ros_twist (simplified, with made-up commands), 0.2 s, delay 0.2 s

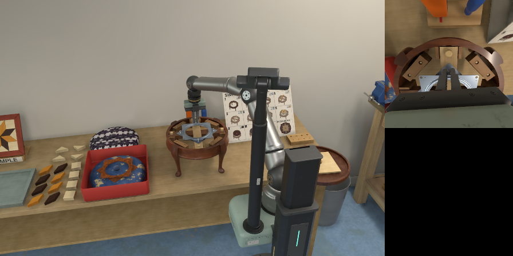R 573 286 212, -1 0 -100, -1 -100 0, 8. Base. Camera -1092 526 1224, 84 -11 -53, -16 -99 -5

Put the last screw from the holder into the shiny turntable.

twist: {linear: {x: 0.000, y: 0.000, z: 0.000}, angular: {x: 0.00, y: 0.00, z: 0.00}}
gripper: {position: 0.021}
cmd_vel: {linear: {x: 0.000, y: 0.000}, angular: {z: 0.00}}
